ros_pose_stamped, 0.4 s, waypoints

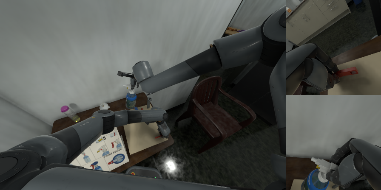R 554 114 394, -2 26 -97, 100 6 0, 12, tips 17 32 124, 25 60 125, 6 61 124, -13 54 121. L 395 -114 41, 0 0 -100, 71 70 0, 0, tips 16 -36 123, 24 -53 125, 6 -52 124, -13 -41 58. Base. Head 6 49. Camera 128 8 804, 66 7 -75, 10 -100 0
right_pose: {position: {x: 0.5541, y: 0.1141, z: 0.3939}, orientation: {x: -0.678, y: -0.723, z: -0.090, w: 0.097}}
right_gripper: {position: 0.0122}
right_thumb: {thumb_x: 0.0169, thumb_y: 0.0318, thumb_z: 0.1235}
right_index: {index_x: 0.0247, index_y: 0.0599, index_z: 0.1249}
right_middle: {middle_x: 0.0056, middle_y: 0.0610, middle_z: 0.1243}
right_ring: {ring_x: -0.0132, ring_y: 0.0541, ring_z: 0.1211}
left_pose: {position: {x: 0.3953, y: -0.1138, z: 0.0412}, orientation: {x: 0.384, y: 0.923, z: -0.001, w: 0.003}}
left_gripper: {position: 0.0000}
left_thumb: {thumb_x: 0.0162, thumb_y: -0.0362, thumb_z: 0.1226}
left_index: {index_x: 0.0240, index_y: -0.0526, index_z: 0.1252}
left_middle: {middle_x: 0.0056, middle_y: -0.0523, middle_z: 0.1236}
left_ring: {ring_x: -0.0134, ring_y: -0.0410, ring_z: 0.0579}
base: {forward: 0.0000, left: 0.0000, turn_left: 0.000}
head: {pan: 0.100, tilt: 0.849}

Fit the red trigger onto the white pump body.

right_pose: {position: {x: 0.5843, y: 0.1061, z: 0.4650}, orientation: {x: -0.595, y: -0.785, z: -0.094, w: 0.145}}
right_gripper: {position: 0.0002}
right_thumb: {thumb_x: 0.0185, thumb_y: 0.0518, thumb_z: 0.1166}
right_index: {index_x: 0.0236, index_y: 0.0475, index_z: 0.1199}
right_middle: {middle_x: 0.0056, middle_y: 0.0527, middle_z: 0.1210}
right_ring: {ring_x: -0.0133, ring_y: 0.0525, ring_z: 0.1201}
left_pose: {position: {x: 0.3633, y: -0.1094, z: 0.1148}, orientation: {x: 0.309, y: 0.949, z: 0.015, w: -0.055}}
left_thumb: {thumb_x: 0.0206, thumb_y: -0.0643, thumb_z: 0.1098}
left_index: {index_x: 0.0220, index_y: -0.0341, index_z: 0.1168}
left_middle: {middle_x: 0.0056, middle_y: -0.0413, middle_z: 0.1176}
left_ring: {ring_x: -0.0134, ring_y: -0.0427, ring_z: 0.0564}
head: {pan: 0.101, tilt: 0.848}
